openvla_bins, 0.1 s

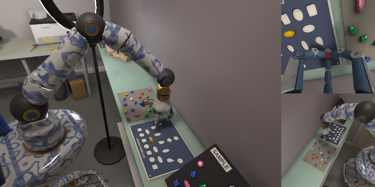R 96 136 820, -2 80 60, 45 -53 72, 14, tips 0 -16 132, 13 7 132, -13 7 132. Base. Camera 1467, 1 -80 -60

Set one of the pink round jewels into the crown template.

128 130 130 128 128 128 1 128 128 128 128 128 128 128 128 128 128 128 128
